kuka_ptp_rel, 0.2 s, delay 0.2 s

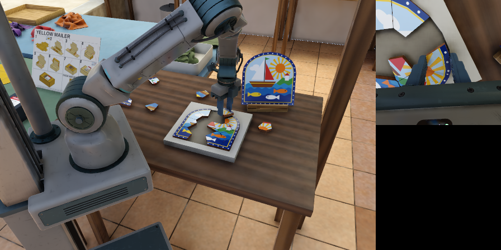R joints 20 54 47 107 -55 46 -50, 540 124 53, 0 0 -100, 96 29 0, 38. Torso joints 609. Base. Camera 65 -648 690, 30 73 -62, 91 -41 -3

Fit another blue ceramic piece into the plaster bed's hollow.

PTP_REL {A1 -0.39, A2 0.49, A3 -0.63, A4 -0.04, A5 -0.52, A6 -0.60, A7 0.37}
GRIP(26.7)
